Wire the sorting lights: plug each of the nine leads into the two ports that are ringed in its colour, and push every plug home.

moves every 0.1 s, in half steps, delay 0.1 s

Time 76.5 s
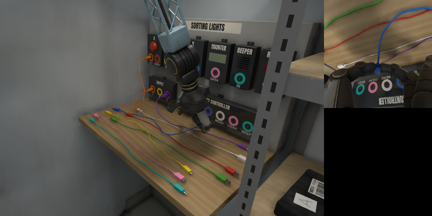C524 R541597425533593518465495594009t500482657i530625657m500515659r470626655e463432401

R502488562500460500500
R507490569498460500500
R514492568498462500500
R521496556500474500500
R522500538500486500500
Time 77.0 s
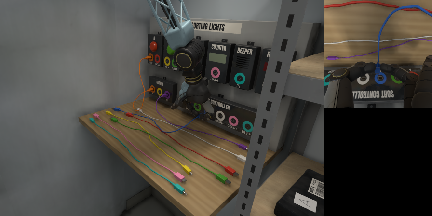C524 R542595441525593526436496576009t500482657i530625657m500515659r470626655e461435405

R516500520
R505500509
hold
hold
hold
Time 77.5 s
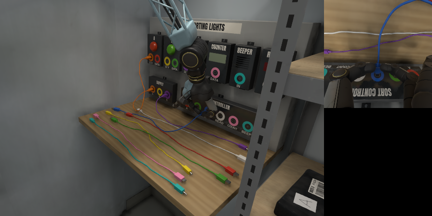C524 R545595445525593527433496574009t500482657i530625657m500515659r470626655e460439409

hold
R500498500
R502498500502498496500
R502498502
R504498500
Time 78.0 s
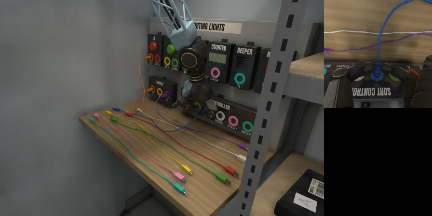C524 R545595445526592528432497574009t500482657i530625657m500515659r470626655e460438408

R502498504
R501500506
R504500504
R508500505500498500500
R507500507500496500500
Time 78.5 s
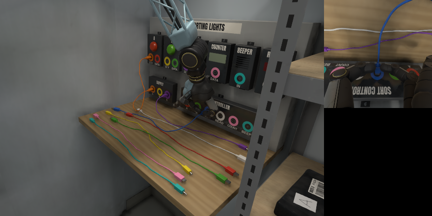C524 R546595446526592528432496573009t500482657i530625657m500515659r470626655e461439408

R509500507500496500500
R511498507502496498500
R511498509502494498500
R511498509
R511498511
